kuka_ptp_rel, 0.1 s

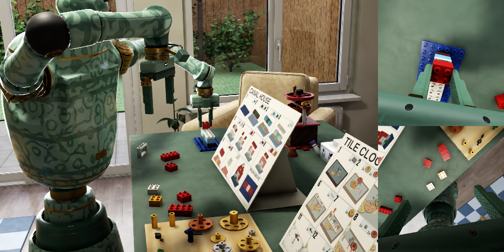R joints 131 32 -101 107 -99 107 -142, 450 -119 300, 0 0 -100, 0 -100 0, 110. L joints 70 98 -80 120 108 -84 -9, 338 474 75, -1 0 -100, 84 54 -1, 30. Torso joints 254. Base. Camera 986 -1122 560, -40 88 -27, 92 40 -4

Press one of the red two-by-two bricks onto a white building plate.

L: PTP_REL {A1 -0.02, A2 -0.08, A3 -0.02, A4 -0.09, A5 -0.03, A6 0.04, A7 -0.03}
L: GRIP(0.0)
